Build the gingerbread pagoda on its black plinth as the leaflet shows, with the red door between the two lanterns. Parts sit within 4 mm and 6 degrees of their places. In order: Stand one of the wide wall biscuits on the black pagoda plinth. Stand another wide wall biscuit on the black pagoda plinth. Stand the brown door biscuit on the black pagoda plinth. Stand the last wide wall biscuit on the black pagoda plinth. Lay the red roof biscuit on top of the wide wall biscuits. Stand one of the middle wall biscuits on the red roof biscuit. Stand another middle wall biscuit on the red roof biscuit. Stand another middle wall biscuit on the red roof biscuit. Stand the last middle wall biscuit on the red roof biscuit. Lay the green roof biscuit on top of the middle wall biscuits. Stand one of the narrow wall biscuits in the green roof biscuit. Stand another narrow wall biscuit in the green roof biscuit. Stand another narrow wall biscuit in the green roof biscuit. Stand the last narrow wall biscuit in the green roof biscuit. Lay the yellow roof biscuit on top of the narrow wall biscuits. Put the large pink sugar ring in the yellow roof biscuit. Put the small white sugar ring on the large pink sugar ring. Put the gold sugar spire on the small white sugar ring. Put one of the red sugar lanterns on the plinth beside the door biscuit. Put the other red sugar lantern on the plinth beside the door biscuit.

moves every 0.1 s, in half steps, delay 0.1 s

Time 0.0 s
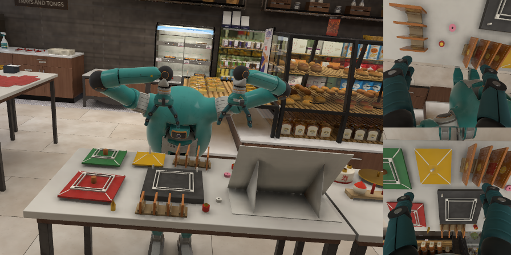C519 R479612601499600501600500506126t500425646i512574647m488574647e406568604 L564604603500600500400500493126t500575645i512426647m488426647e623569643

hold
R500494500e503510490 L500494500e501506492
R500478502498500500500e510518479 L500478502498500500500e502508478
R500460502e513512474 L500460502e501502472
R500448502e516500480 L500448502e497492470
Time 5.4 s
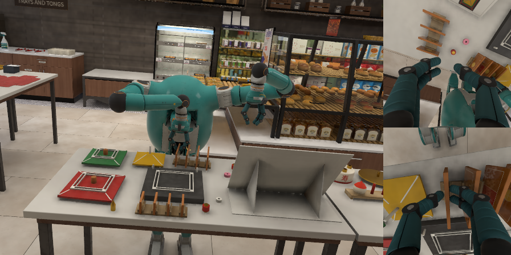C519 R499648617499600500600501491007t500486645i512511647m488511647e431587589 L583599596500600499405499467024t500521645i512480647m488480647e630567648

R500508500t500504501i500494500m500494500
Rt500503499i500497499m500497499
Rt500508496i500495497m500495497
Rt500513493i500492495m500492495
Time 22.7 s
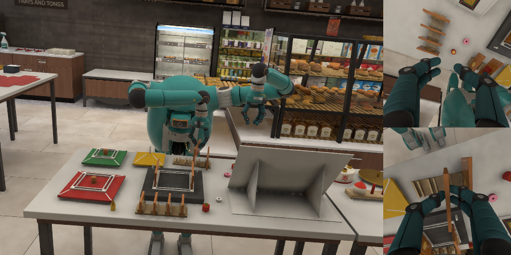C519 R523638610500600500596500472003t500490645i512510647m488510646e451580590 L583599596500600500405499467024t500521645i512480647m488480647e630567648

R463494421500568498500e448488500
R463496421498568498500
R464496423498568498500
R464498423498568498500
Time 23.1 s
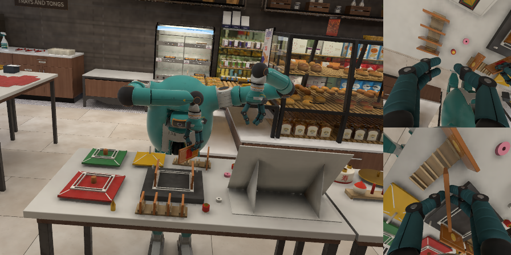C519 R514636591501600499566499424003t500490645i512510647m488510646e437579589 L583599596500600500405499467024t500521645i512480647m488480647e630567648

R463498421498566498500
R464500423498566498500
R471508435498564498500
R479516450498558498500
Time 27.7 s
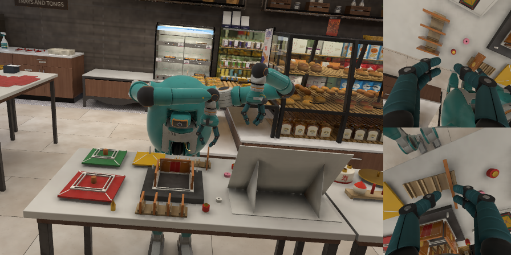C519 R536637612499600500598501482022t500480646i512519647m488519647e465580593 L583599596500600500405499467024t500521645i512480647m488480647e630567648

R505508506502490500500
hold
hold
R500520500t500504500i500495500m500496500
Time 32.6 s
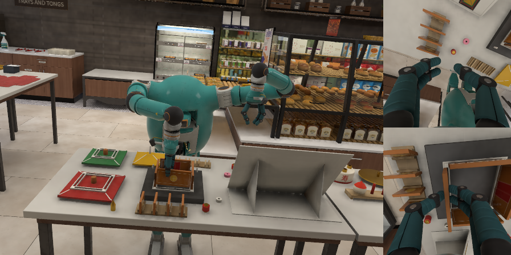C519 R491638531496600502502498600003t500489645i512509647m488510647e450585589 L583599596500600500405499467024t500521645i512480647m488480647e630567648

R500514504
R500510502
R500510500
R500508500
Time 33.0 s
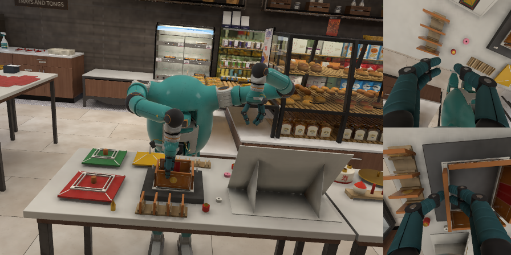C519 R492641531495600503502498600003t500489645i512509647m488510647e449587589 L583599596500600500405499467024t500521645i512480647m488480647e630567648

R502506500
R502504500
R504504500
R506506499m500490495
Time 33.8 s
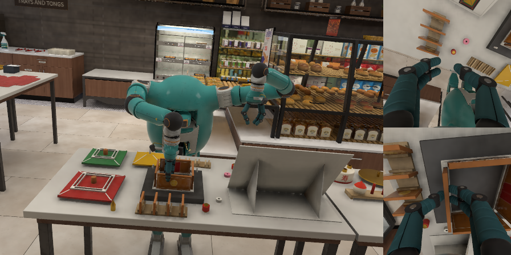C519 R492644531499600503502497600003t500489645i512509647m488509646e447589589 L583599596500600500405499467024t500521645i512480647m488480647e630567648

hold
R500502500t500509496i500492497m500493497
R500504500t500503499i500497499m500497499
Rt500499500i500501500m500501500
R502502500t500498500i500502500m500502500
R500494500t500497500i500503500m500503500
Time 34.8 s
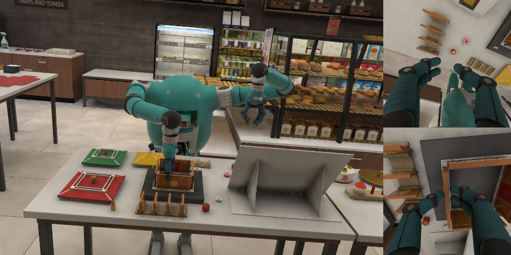C519 R492639531500600503501497600016t500482646i512516647m488516647e447585589 L583599596500600500405499467024t500521645i512480647m488480647e630567648

R442462502500514500500t500494500
R412470503498518500500i500506500e412480503
R392476506498520500500
R382482507500522500500i500501500
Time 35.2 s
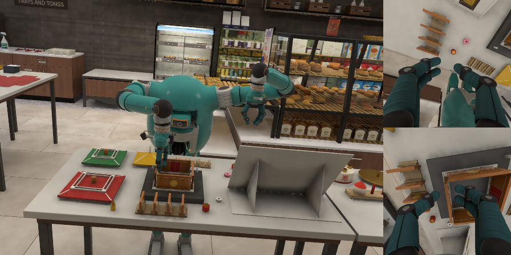C519 R477631532500600502512498599030t500476646i512523647m488523647e429582590 L583599596499600500405499467024t500521645i512480647m488480647e630567648

R382490505500524500500
R384500504500524500500
R384512506500524502500e421500529
R386522504500524502500e427502532
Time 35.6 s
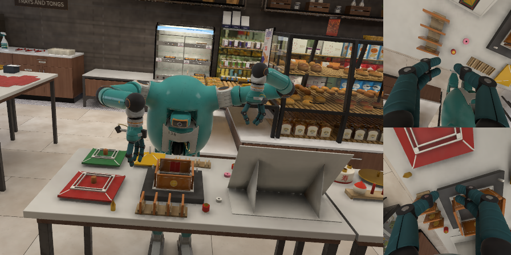C519 R452630533500600501530499596031t500476646i512524646m488523647e409582595 L583599596499600500405499467024t500521645i512480647m488480647e630567648

R386530504500524500500e433510531
R392536504500524500500e439514535
R398540505500522500500
R418542505500518500500
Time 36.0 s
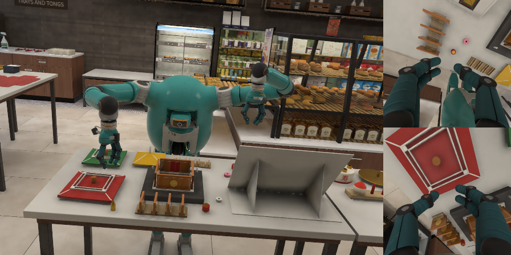C519 R427637534500600501547499588031t500476646i512524646m488523647e396585602 L583599596499600500406499467024t500521645i512480647m488480647e630567648

R444536502498516500500
R472522501
R492508501500502502500
hold
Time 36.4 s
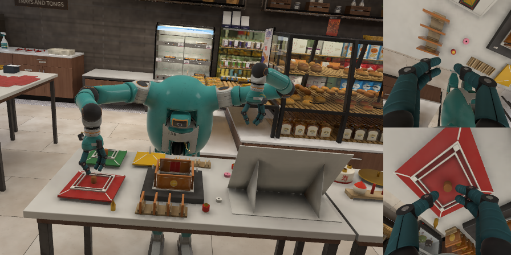C519 R417643535500600500554500584031t500476646i512524646m488523647e392587605 L583599596500600500405499467024t500521645i512480647m488480647e630567648

hold
R502518498t500504500i500496500m500496500
R502536498t500505500i500495500m500495500
R502540500t500505500m500495500
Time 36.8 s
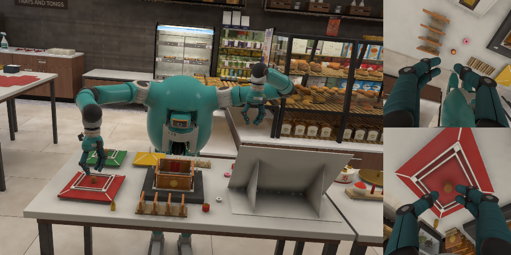C519 R417645534499600501554500584030t500476646i512523646m488523647e393587605 L583599596500600500405499467024t500521645i512480647m488480647e630567648

R500532500t500505500i500495500m500495500
R500522500t500505500i500495500m500495500
R500514500t500505500i500495500m500495500
R500508500t500505500i500495500m500495500
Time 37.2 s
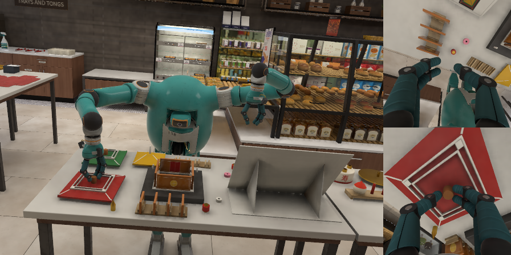C519 R417652534499600501554500584016t500483646i512517647m488516647e393591604 L583599596500600500405499467024t500521645i512480647m488480647e630567648

Rt500501500i500499500m500499500
R500504500t500509496i500494497m500494497
Rt500517492i500487495m500488495
Rt500524487i500482492m500483492
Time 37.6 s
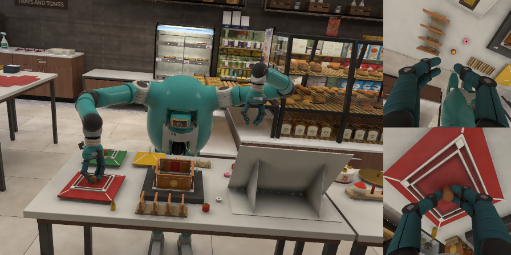C519 R417653534499600501554500584013t500485646i512515646m488514646e393591604 L583599596500600500405499467024t500521645i512480647m488480647e630567648

Rt500522489i500483493
Rt500522489
hold
R500492502
R500482502
R500464500
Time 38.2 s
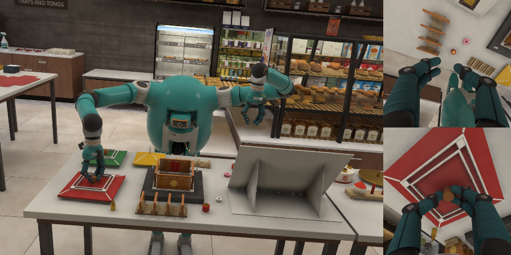C519 R417652535499600501554500584011t500486645i512514646m488513646e392591604 L583599596500600500405500467024t500521645i512480647m488480647e630567648

R502452498
R500464500
R500484500
hold
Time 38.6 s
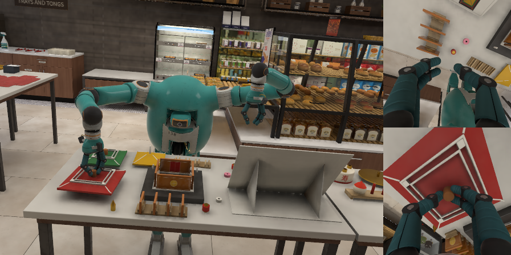C519 R417646535499600501554500584011t500486645i512514646m488513646e392588605 L583599596500600500405499467024t500521645i512480647m488480647e630567648

hold
R512470503e504484498
R529442505e510470495
R557428510e515468494
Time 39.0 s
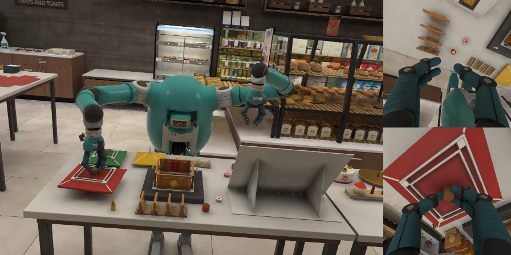C519 R420640535499600500554500584011t500486645i512514646m488513646e393585604 L583599596500600500405500467024t500521645i512480647m488480647e630567648

R582432517502498500500e527472485
R599440520502496500500e536474480
R605448519502496500500e544476477
R611452518
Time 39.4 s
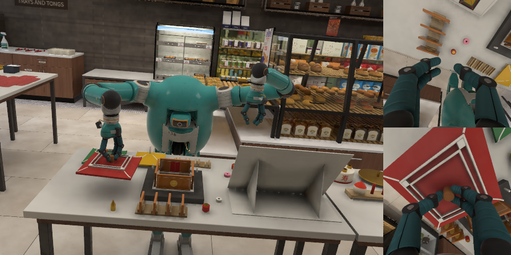C519 R440627539499600501553500585011t500486645i512515646m488513646e401579600 L583599596500600499406499467024t500521645i512480647m488480647e630567648

R611464520502498500500
R611470520502496500500
R615478522502496500500
R613488522502496500500e574490474
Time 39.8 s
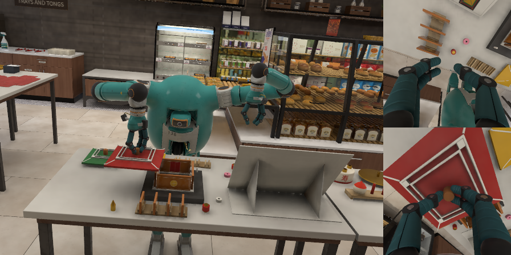C519 R465621543499600502551499586011t500486645i512515646m488513646e414577594 L583599596500600500405500467024t500521645i512480647m488480647e630567648

R615496520e574492480
R613502520502498500500e580500481
R609508521e581504485
R588516517500498500500e565504491
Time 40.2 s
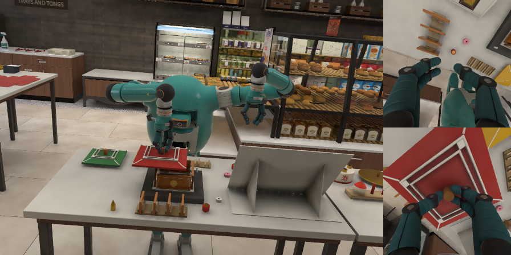C519 R489622548498600504549498587011t500486645i512515646m488513646e432577590 L583599596500600500405500467024t500521645i512480647m488480647e630567648

R562518511500498498500e544506495
R531510505e522506498
Re506500499
R498498500i500482492
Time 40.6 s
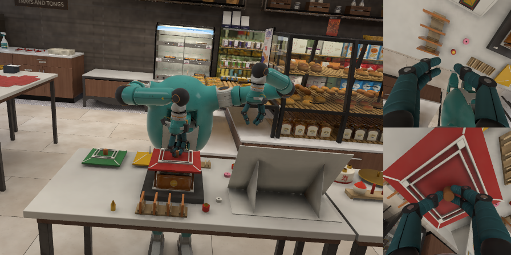C519 R498625549499600503548497587011t500486645i512515646m488513646e438578589 L583599596500600500405500467024t500521645i512480647m488480647e630568648

hold
R500498500
R500508500
R500516502
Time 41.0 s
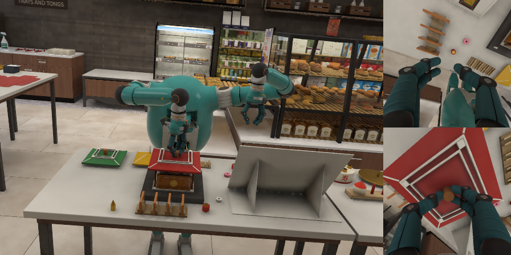C519 R498625549499600503548497588011t500486645i512515646m488513646e438578589 L583599596500600500405499467024t500521645i512480647m488480647e630568648

R498518502
R498514500
R500510500
R500508500
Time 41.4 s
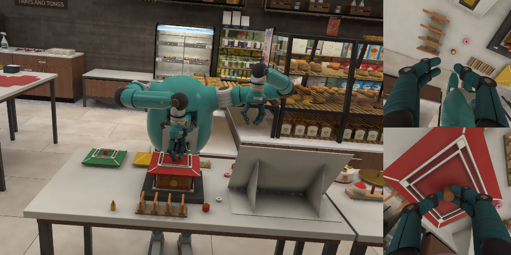C519 R497629549499600503548497588011t500486645i512515646m488513646e437580589 L583599596500600500405499467024t500521645i512480647m488480647e630568648

R500508502
R500506502
R500500500
hold
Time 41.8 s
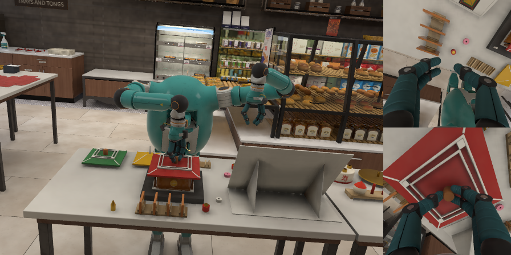C519 R497631549499600503548497588011t500486645i512515646m488513646e437582589 L583599596500600500405499467024t500521645i512480647m488480647e630568648

hold
L513514495500476500500i500501500m500501500
R500500502t500516493i500486495m500488496 L527532487500450500500t500497499i500503499m500503499
Rt500506498i500495499m500496499 L540560480500436500500t500499500i500501500m500501500
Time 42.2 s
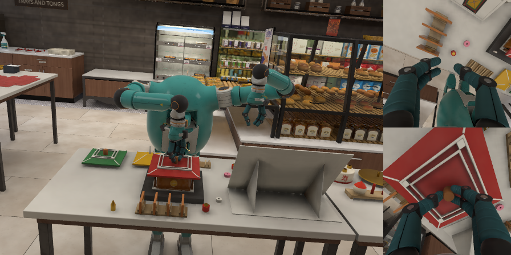C519 R497632549499600503548497588011t500486645i512515646m488513646e437582589 L586602595500600500413500451023t500521645i512481647m488481647e631568650

Rt500499500i500501500m500501500 L546584475498432500500
Rt500498500i500502500m500502500 L548594475500428500500
Rt500497499i500503499m500503499 L548594477500426500500
Rt500497500i500504500m500504500 L548594477498426500500
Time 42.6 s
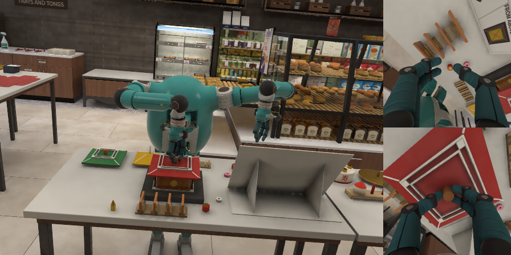C519 R497631549499600503548497588016t500483645i512517646m488516646e436582589 L596622590500600500451500413022t500520645i512481647m488481647e633572654

R500498500t500492500i500508500m500508500 L546592477498430500500
R500494500i500506500 L536582482500436500500
R500486500t500495500i500504500 L525564487500444500500
R500472500 L511536493500466500500
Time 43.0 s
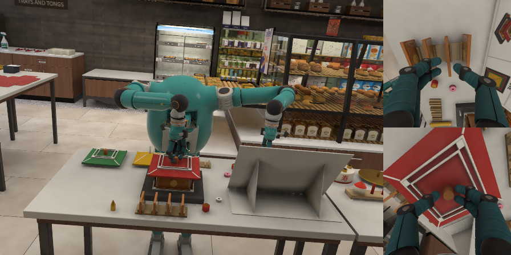C519 R498630549499600503548497588030t500476645i512523646m488523646e437581589 L605640586500600500497500400022t500520645i512481647m488481647e634576654

R494458503
R471454513
R442456526e439474511
R415464537e408478520
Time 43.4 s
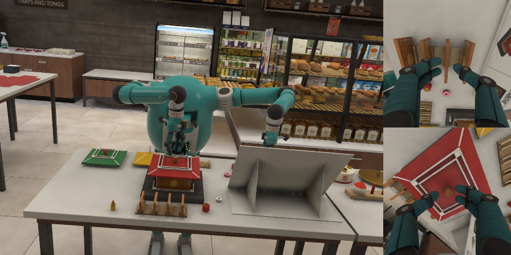C519 R491621552499600503548498588031t500476645i512523646m488524646e430576590 L605641586500600500502500400022t500520645i512481647m488481647e634576654

R396468543498498500500
R387472548
R387474550500500500500
R389474550500500500500
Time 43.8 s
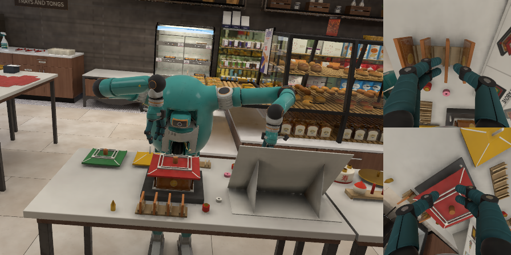C519 R468614562500600501548499588031t500476645i512523646m488524646e406574598 L605641586500600500502500400022t500520645i512481647m488481647e634576654

R390478548e404486563
R412492538500498500500
R438504527
R467504514500500502500
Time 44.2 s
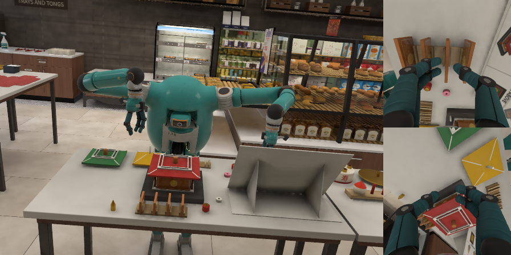C519 R449612571500600500547500588031t500476645i512523646m488524646e389573610 L605641586500600500502500400022t500520645i512481647m488481647e634576654

hold
hold
hold
L500520500t500497500i500504500m500504500
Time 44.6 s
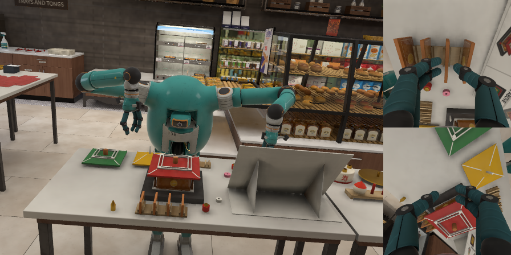C519 R447612571499600501547500588031t500476645i512523646m488524646e388573611 L605641586500600500502500400022t500520645i512481647m488481647e634576654

L500538500t500496500i500505500m500505500
L500540500i500505500m500505500
L502532500t500496500i500505500m500505500e500502498
L500524500t500496500i500505500m500505500e500500498
